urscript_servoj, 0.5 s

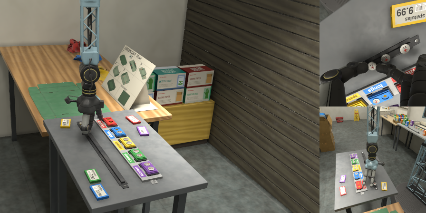R joints 20 71 2 107 9 1 -71, 583 -167 22, 2 2 -100, 73 68 3, 17, tips 0 -23 158, 30 119 162, 0 17 160, -30 119 162. Torso joints 878. Camera -317 -1491 846, 65 65 -39, 73 -68 10
servoj([0.3491, 1.2418, 0.0285, 1.8679, 0.1491, 0.0168, -1.2350])
rq_move(227)
set_thumb([0.000, -0.023, 0.158])
set_index([0.030, 0.119, 0.162])
set_middle([0.000, 0.017, 0.160])
set_ring([-0.030, 0.119, 0.162])
set_torso([0.878])

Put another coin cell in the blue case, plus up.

servoj([0.3186, 1.2388, -0.0166, 1.7001, 0.2275, 0.1845, -1.1109])
rq_move(252)
set_thumb([0.000, -0.019, 0.157])
set_index([0.030, 0.112, 0.168])
set_middle([0.000, 0.015, 0.159])
set_ring([-0.030, 0.117, 0.163])
